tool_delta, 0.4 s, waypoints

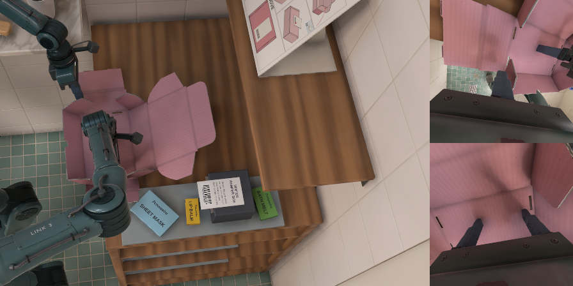R -126 1380 566, 14 99 3, 18 0 -98, 85. L -236 1332 728, 23 93 -29, 14 -32 -93, 0. Base. Camera 2156, 10 91 41, 99 -11 0

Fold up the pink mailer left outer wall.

R498501511501500501500 L500499501500499500500 B500500500
